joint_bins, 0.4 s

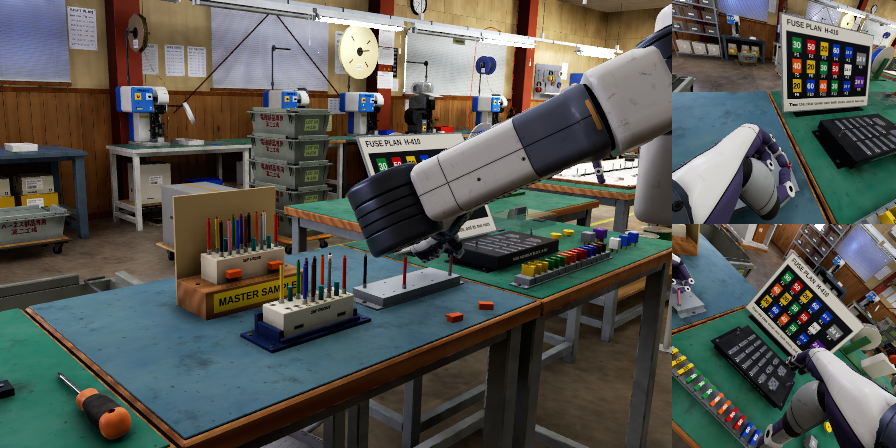R joints 10 139 -50 130 -36 3 155, 356 -471 209, 0 0 -100, 100 0 0, 96, tips 15 -12 123, 21 106 124, 4 106 125, -13 107 122, -28 104 102. L joints 60 21 -90 98 -154 35 -79, 498 -145 64, -15 -68 -71, -98 22 0, 0, tips 18 -36 106, 19 -52 108, 7 -44 68, -10 -41 60, -22 -40 54. Torso joints 700. Base. Camera -24 963 372, 58 -79 -20, -80 -59 2

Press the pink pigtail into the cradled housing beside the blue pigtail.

128 128 128 128 128 128 128 255 128 128 128 128 128 128 128 128 128 128 128 128 128 128 128 128 128 128 128 128 128 128 16 128 130 129 127 122 128 128 129 131 128 129 132 128 129 131 128 128 128 128
